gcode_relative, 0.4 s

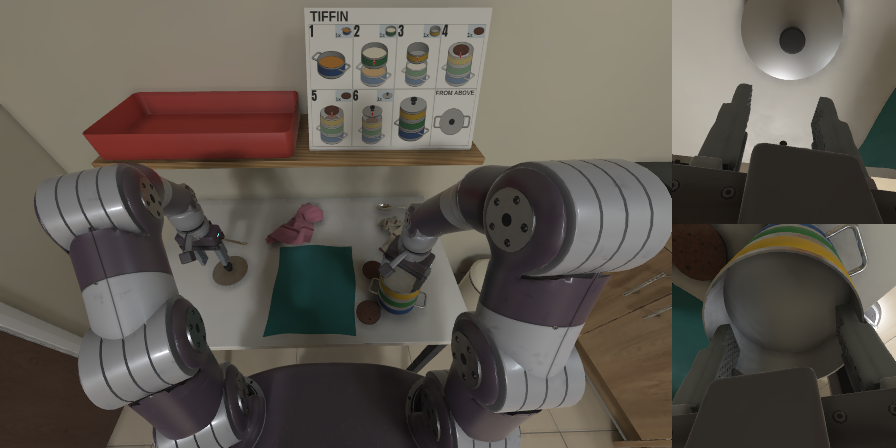R 349 -165 136, 2 2 -100, -62 -78 -3, 79. L 419 343 115, -1 -1 -100, 0 -100 1, 50. Base. Head 0 48. Camera 21 1 708, 67 0 -74, 0 -100 0

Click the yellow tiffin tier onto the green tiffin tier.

T1 G91 G1 X-0.6 Y-0.8 Z-1.0 A-0.8 B0.5 C0.0 S75.0
